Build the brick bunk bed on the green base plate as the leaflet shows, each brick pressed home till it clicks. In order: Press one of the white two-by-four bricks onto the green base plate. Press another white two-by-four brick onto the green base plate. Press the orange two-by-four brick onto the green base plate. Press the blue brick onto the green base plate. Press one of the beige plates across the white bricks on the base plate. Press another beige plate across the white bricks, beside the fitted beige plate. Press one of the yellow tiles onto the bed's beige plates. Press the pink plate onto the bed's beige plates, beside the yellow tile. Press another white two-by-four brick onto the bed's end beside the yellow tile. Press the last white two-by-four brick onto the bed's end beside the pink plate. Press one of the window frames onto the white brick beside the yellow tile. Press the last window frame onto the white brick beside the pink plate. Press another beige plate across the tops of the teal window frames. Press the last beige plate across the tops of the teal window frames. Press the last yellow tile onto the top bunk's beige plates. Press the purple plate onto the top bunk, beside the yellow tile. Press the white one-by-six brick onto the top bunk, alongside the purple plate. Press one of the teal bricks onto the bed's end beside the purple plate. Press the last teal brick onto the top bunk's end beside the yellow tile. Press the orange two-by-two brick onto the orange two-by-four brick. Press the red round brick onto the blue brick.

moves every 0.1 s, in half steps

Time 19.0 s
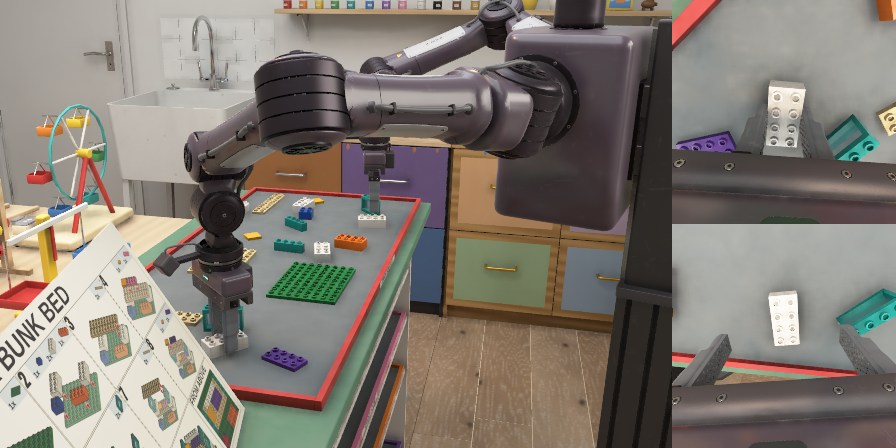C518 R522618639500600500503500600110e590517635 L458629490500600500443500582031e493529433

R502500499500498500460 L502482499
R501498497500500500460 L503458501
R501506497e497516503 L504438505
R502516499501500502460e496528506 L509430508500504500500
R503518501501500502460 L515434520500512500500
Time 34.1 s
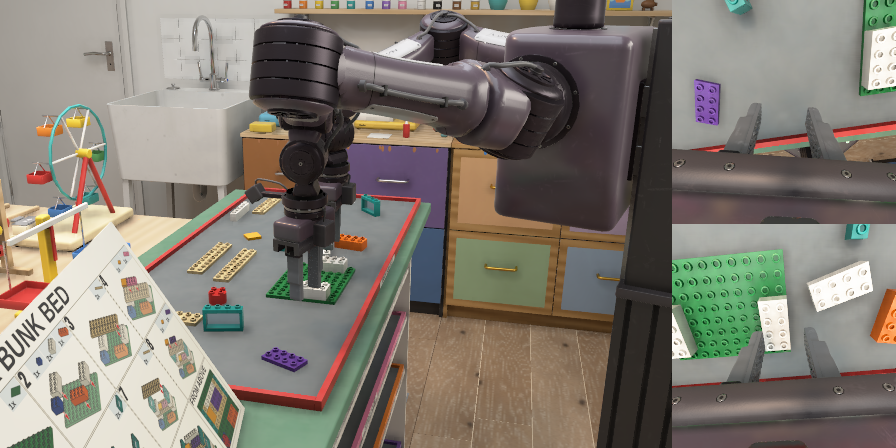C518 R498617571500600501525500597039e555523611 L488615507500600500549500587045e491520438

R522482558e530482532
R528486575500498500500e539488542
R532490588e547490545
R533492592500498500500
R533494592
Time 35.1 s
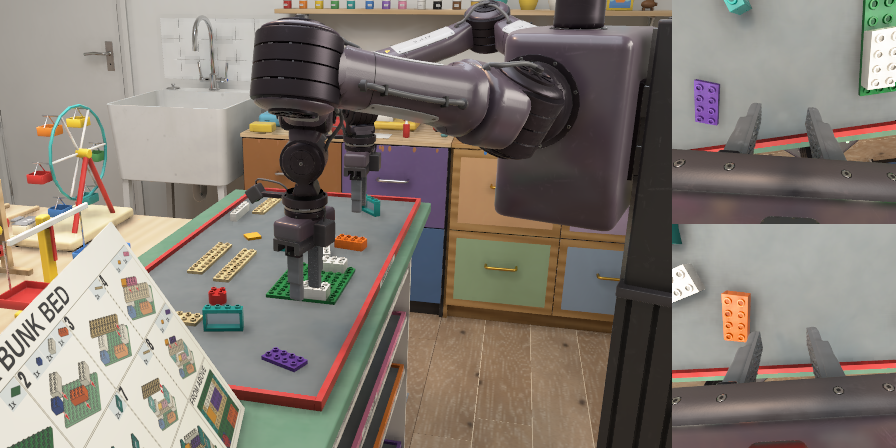C518 R514614621500600500522500598044e581519632 L488615507500600500549500587045e491520438

R532502588500498500500
R528500577
R524500564
R517500545
R512502528
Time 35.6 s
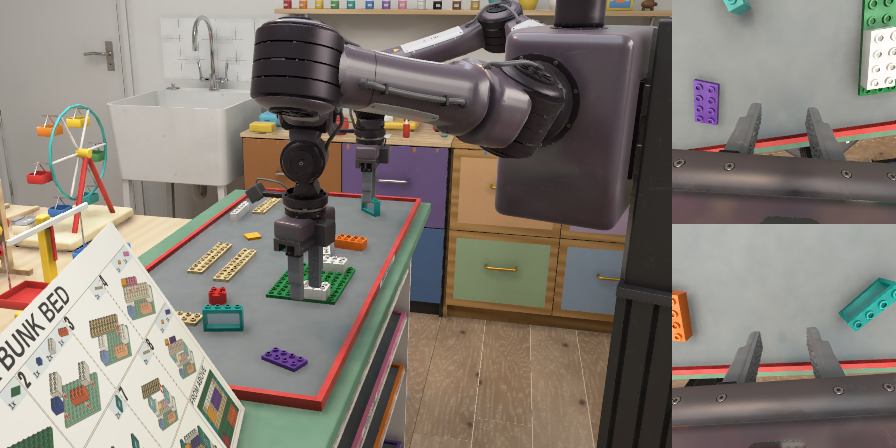C518 R520615638500600500521500598044e589519636 L488615507500600500549501587045e491520438

R506500513
hold
hold
hold
R501500497500498500500
B501499500
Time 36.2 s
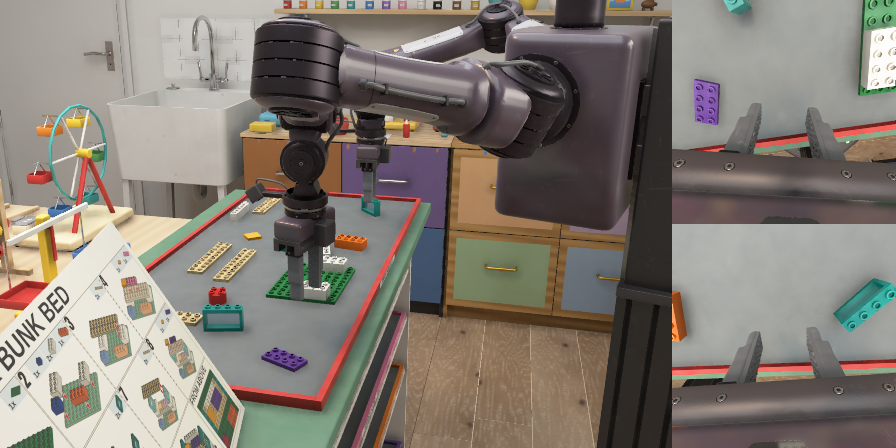C518 R520615639500600500520500598044e590519636 L488615507500600500549500587045e491520438

B505493503
R503498501 B514482507
B524470512
B530461515
B532458516
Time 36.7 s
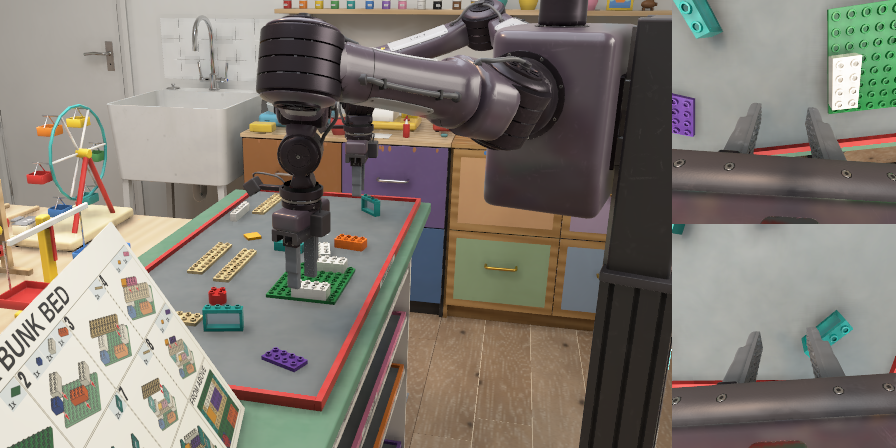C518 R512615655500600500516500599044e583519650 L486615521500600500545501589045e491520451

B530461515
B525469512
R504492488503500501500 B516480508
B506492504
hold
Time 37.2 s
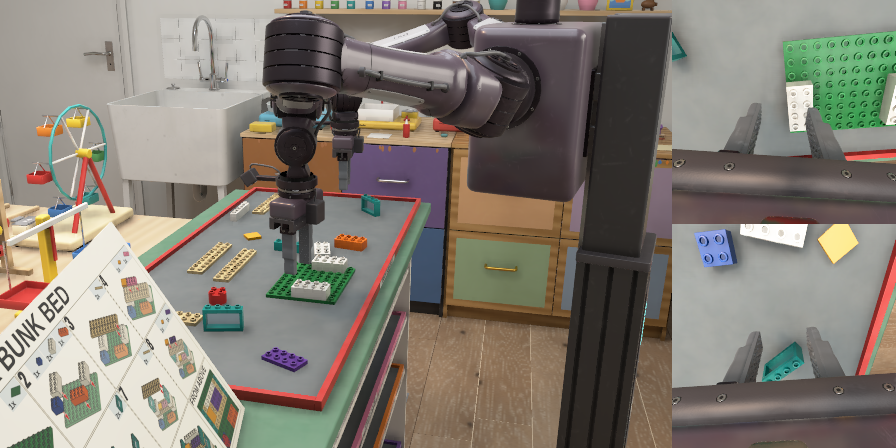C518 R506615667500600500513500599044e576519668 L484615533500600499542501591045e492520464

hold
hold
hold
R499502504
hold
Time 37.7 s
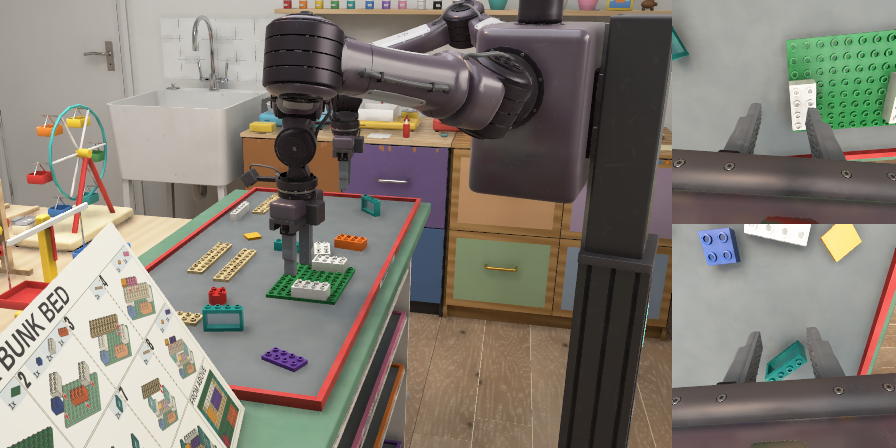C518 R506615667500600500513500599044e576519668 L484615532500600500542501591045e492520464

hold
hold
hold
L505500509
L510500522
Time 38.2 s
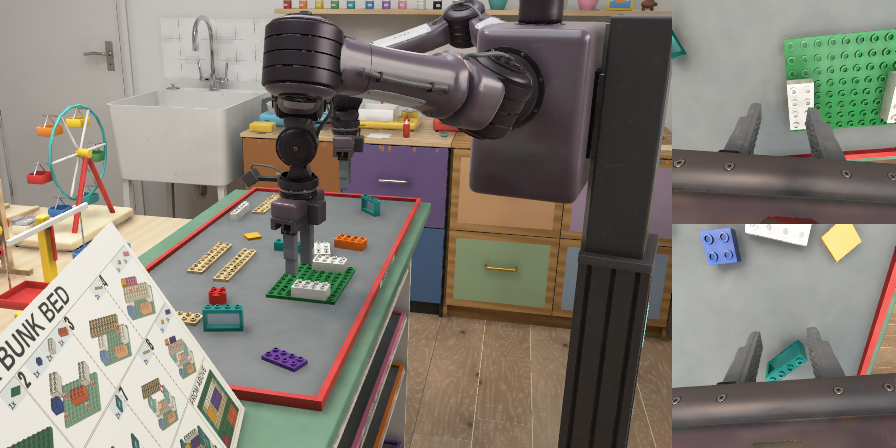C518 R506615666500600500513500599044e576519668 L485615533500600500542501591045e491520464

L516500541
L522500558
L527502573
L533502584
L535502590e479490600
